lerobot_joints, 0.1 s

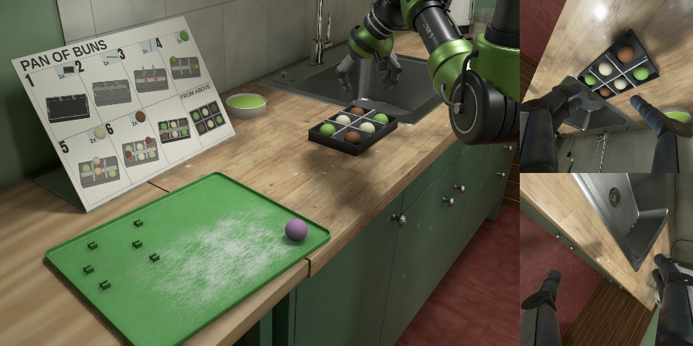R joints 10 -5 113 0 -109 -1, 507 -299 128, 63 -11 -77, 76 -13 64, 126, tips 0 -75 146, 12 74 147, -12 74 147. L joints -18 -7 118 -31 -87 -91, 491 122 152, 33 -27 -91, 40 91 -13, 68, tips 0 43 145, 12 -42 147, -12 -42 147. Torso joints 818. Base. Camera -366 783 540, 78 -37 -50, -43 -90 -1
{"right_j1.pos": 10.5, "right_j2.pos": -4.6, "right_j3.pos": 113.1, "right_j4.pos": 0.0, "right_j5.pos": -108.5, "right_j6.pos": -0.5, "right_grip.pos": 100, "right_thumb_x.pos": 0.0, "right_thumb_y.pos": -74.9, "right_thumb_z.pos": 145.6, "right_index_x.pos": 11.5, "right_index_y.pos": 73.7, "right_index_z.pos": 146.7, "right_middle_x.pos": -11.5, "right_middle_y.pos": 73.7, "right_middle_z.pos": 146.7, "left_j1.pos": -18.2, "left_j2.pos": -6.9, "left_j3.pos": 118.5, "left_j4.pos": -31.0, "left_j5.pos": -86.9, "left_j6.pos": -90.5, "left_grip.pos": 54, "left_thumb_x.pos": 0.0, "left_thumb_y.pos": 43.2, "left_thumb_z.pos": 145.4, "left_index_x.pos": 11.5, "left_index_y.pos": -42.1, "left_index_z.pos": 146.6, "left_middle_x.pos": -11.5, "left_middle_y.pos": -41.7, "left_middle_z.pos": 146.5, "t1.pos": 817.7, "forward.pos": 0.0, "left.pos": 0.0, "turn_left.pos": 0.0}

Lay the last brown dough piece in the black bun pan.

{"right_j1.pos": 10.5, "right_j2.pos": -4.6, "right_j3.pos": 113.0, "right_j4.pos": 0.0, "right_j5.pos": -108.5, "right_j6.pos": -0.5, "right_grip.pos": 100, "right_thumb_x.pos": 0.0, "right_thumb_y.pos": -74.8, "right_thumb_z.pos": 145.6, "right_index_x.pos": 11.5, "right_index_y.pos": 73.6, "right_index_z.pos": 146.8, "right_middle_x.pos": -11.5, "right_middle_y.pos": 73.6, "right_middle_z.pos": 146.8, "left_j1.pos": -18.2, "left_j2.pos": -7.6, "left_j3.pos": 120.6, "left_j4.pos": -30.9, "left_j5.pos": -88.2, "left_j6.pos": -91.3, "left_grip.pos": 56, "left_thumb_x.pos": 0.0, "left_thumb_y.pos": 44.3, "left_thumb_z.pos": 145.3, "left_index_x.pos": 11.5, "left_index_y.pos": -43.6, "left_index_z.pos": 146.5, "left_middle_x.pos": -11.5, "left_middle_y.pos": -43.1, "left_middle_z.pos": 146.4, "t1.pos": 817.7, "forward.pos": 0.1, "left.pos": 0.1, "turn_left.pos": 0.0}
